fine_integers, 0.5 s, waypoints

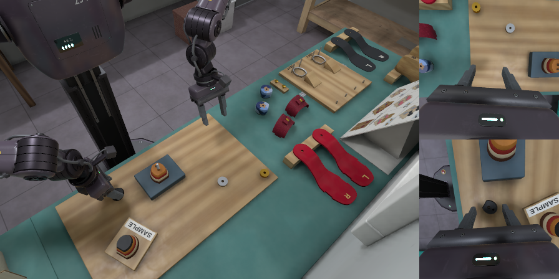R 405 -138 58, 0 30 -95, 100 1 0, 60. L 436 226 141, 36 -3 -93, -9 -100 0, 61. Base. Camera 852 -157 796, -44 39 -81, 64 77 2
40457,-13849,5817,-20475,-20624,-3195,5979,43615,22641,14132,30719,-1382,5675,6075,0,0,0

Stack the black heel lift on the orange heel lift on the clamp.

40482,-13738,2805,-20477,-20622,-3198,5979,43616,22642,14136,30719,-1380,5676,6075,-12,-17,1
